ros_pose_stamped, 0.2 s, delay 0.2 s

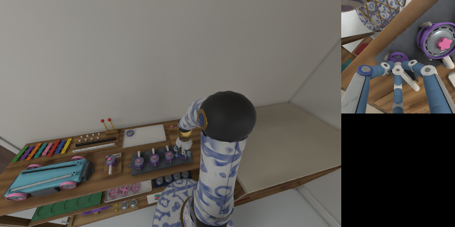R 364 -26 842, 0 -4 -100, 94 33 -1, 19, tips 0 -18 146, 15 8 146, -16 9 146. Base. Camera 22 132 1486, 73 -17 -66, -22 -98 0
pose: {position: {x: 0.3645, y: -0.0258, z: 0.8416}, orientation: {x: 0.578, y: 0.816, z: -0.015, w: 0.011}}
gripper: {position: 0.0193}
thumb: {thumb_x: 0.0000, thumb_y: -0.0177, thumb_z: 0.1462}
index: {index_x: 0.0146, index_y: 0.0079, index_z: 0.1464}
middle: {middle_x: -0.0163, middle_y: 0.0091, middle_z: 0.1456}
base: {forward: 0.0000, left: 0.0000, turn_left: 0.000}

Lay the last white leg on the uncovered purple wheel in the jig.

pose: {position: {x: 0.3638, y: -0.0273, z: 0.8444}, orientation: {x: 0.574, y: 0.819, z: -0.002, w: -0.004}}
gripper: {position: 0.0039}
thumb: {thumb_x: 0.0000, thumb_y: -0.0112, thumb_z: 0.1441}
index: {index_x: 0.0064, index_y: 0.0043, index_z: 0.1425}
middle: {middle_x: -0.0092, middle_y: 0.0062, middle_z: 0.1428}
base: {forward: 0.0001, left: 0.0001, turn_left: 0.000}
